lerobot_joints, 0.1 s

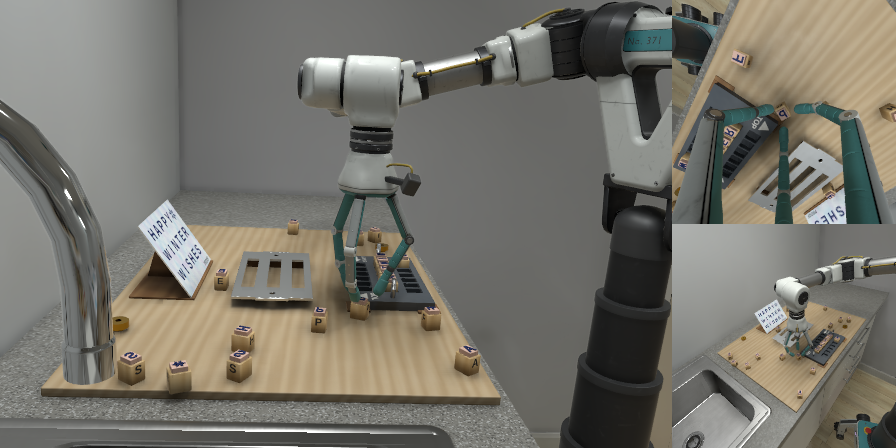R joints 70 33 -74 91 -107 95 -107, 521 -81 59, 0 0 -100, 95 -30 0, 36, tips 0 -24 199, 21 12 199, -21 12 199. Torso joints 461. Base. Camera 935 611 360, -45 -86 -25, -89 46 5
{"j1.pos": 70.2, "j2.pos": 33.3, "j3.pos": -74.4, "j4.pos": 91.2, "j5.pos": -106.8, "j6.pos": 94.7, "j7.pos": -107.4, "grip.pos": 21, "thumb_x.pos": 0.0, "thumb_y.pos": -24.5, "thumb_z.pos": 199.2, "index_x.pos": 21.3, "index_y.pos": 12.3, "index_z.pos": 199.3, "middle_x.pos": -21.4, "middle_y.pos": 12.1, "middle_z.pos": 199.3, "t1.pos": 461.3, "forward.pos": 0.0, "left.pos": 0.0, "turn_left.pos": 0.0}

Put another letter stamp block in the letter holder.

{"j1.pos": 69.2, "j2.pos": 33.2, "j3.pos": -74.9, "j4.pos": 90.5, "j5.pos": -107.8, "j6.pos": 93.4, "j7.pos": -107.7, "grip.pos": 21, "thumb_x.pos": 0.0, "thumb_y.pos": -25.1, "thumb_z.pos": 199.1, "index_x.pos": 21.4, "index_y.pos": 12.3, "index_z.pos": 199.2, "middle_x.pos": -20.7, "middle_y.pos": 11.4, "middle_z.pos": 199.3, "t1.pos": 461.3, "forward.pos": 0.0, "left.pos": -0.1, "turn_left.pos": 0.0}
